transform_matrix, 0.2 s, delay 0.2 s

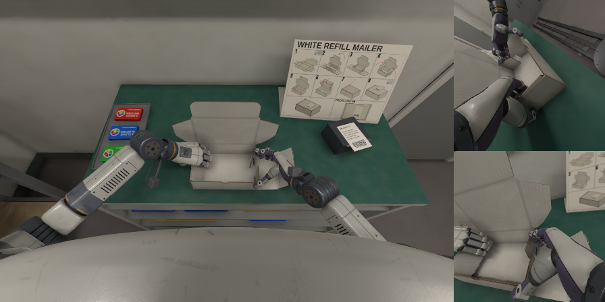R 409 -102 868, 10 77 -64, 99 -13 0, 96, tips 15 -21 118, 28 110 123, 4 104 126, -12 100 122, -28 100 104. L 441 116 832, 28 0 -96, 1 100 0, 30, tips 16 -35 121, 21 -80 125, 4 -78 125, -13 -76 121, -27 -79 109. Base. Head 0 60. Camera 115 0 1486, 50 0 -86, 0 -100 0
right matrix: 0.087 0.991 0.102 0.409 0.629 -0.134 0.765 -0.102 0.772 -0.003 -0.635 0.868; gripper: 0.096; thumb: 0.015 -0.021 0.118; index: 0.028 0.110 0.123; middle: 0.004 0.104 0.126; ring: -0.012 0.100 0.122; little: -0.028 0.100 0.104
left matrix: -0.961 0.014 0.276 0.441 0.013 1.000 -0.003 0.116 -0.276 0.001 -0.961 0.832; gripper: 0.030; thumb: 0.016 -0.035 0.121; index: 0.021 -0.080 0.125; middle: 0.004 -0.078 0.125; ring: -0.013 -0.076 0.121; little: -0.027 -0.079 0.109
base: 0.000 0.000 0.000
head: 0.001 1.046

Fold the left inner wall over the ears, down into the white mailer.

right matrix: 0.114 0.990 0.077 0.408 0.635 -0.132 0.761 -0.102 0.764 -0.038 -0.644 0.861; thumb: 0.015 -0.020 0.118; index: 0.021 0.105 0.125; middle: 0.004 0.104 0.125
left matrix: -0.962 0.013 0.274 0.442 0.013 1.000 -0.002 0.117 -0.274 0.002 -0.962 0.831; gripper: 0.005; thumb: 0.018 -0.059 0.111; index: 0.020 -0.058 0.121; middle: 0.004 -0.064 0.122; ring: -0.013 -0.070 0.121; little: -0.027 -0.073 0.110
